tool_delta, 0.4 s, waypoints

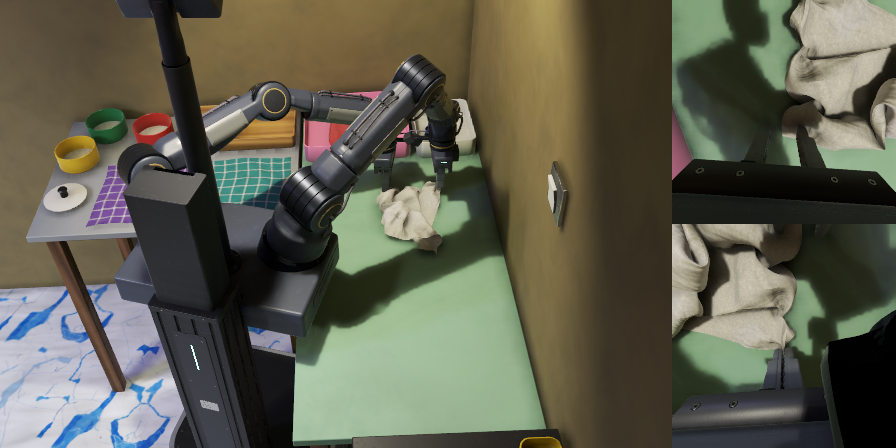R 207 1327 1572, -1 100 -4, 0 4 100, 2. L 61 1348 1601, 2 100 -5, -17 -4 -98, 33. Base. Camera 1368, -4 68 73, 100 6 0

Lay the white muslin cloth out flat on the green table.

R500500500500500500503 L500500510500500500500 B500500500
